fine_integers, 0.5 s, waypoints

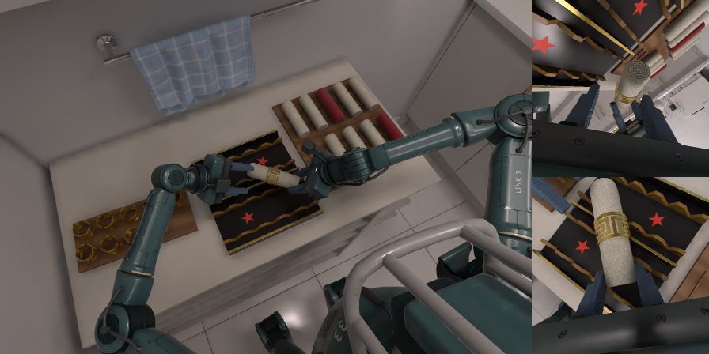R 454 -61 134, 41 41 -82, 71 -71 -1, 38. L 512 59 155, -8 -80 -60, 51 -55 66, 55. Base. Camera 168 171 893, 40 -20 -90, -44 -90 0
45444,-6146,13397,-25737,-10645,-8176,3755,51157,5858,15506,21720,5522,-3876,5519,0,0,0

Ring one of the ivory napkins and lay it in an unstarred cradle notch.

41804,-8125,10999,-28949,-3749,-9057,2679,51794,17145,13074,26041,4665,1654,5519,-10,20,0
